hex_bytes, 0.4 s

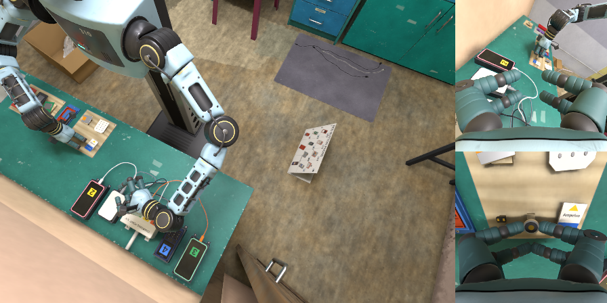R -661 951 374, 0 100 0, 88 0 -47, 16, tips 19 -16 108, 19 16 109, -19 6 107, -19 -6 107. L -362 784 134, -84 28 46, 30 -46 84, 26, tips 19 21 109, 19 -21 109, -19 -21 109, -19 20 109. Base. Camera 1774, -1 95 32, 100 1 0

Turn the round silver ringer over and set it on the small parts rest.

7F27F88D58008037E4FDF800800800800800800800800800800800800800800800800800800C44800800800800800800800800800800800800800800800
